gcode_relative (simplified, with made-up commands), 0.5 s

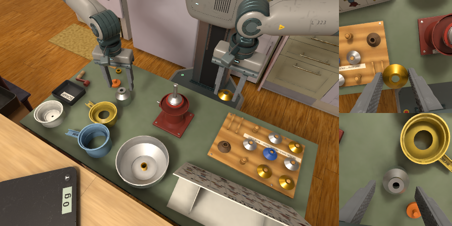R 562 -172 91, 0 0 -100, 35 -94 0, 76. L 484 215 195, 0 0 -100, 1 -100 0, 50. Base. Camera 970 275 716, -51 -28 -82, -50 87 2

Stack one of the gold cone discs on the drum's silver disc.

T1 G91 G1 X-0.1 Y-0.4 Z0.0
T2 G91 G1 X38.4 Y-105.1 Z22.6 A0.0 B0.0 C0.0 S43.6
